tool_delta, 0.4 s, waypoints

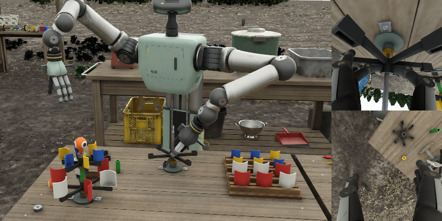R -452 417 1468, 0 100 1, 67 1 -75, 126, tips 0 -75 145, 23 74 147, 0 74 147, -23 74 147. L 36 639 1370, -56 81 20, -31 2 -95, 19, tips 0 21 129, 23 -78 146, 0 -16 131, -23 -78 145. Base. Camera 1550, 0 31 95, 100 -1 0

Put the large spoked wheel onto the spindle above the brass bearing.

R501500500 L508500512500500499485t500493497i500500500m500511494r500500500 B500500500
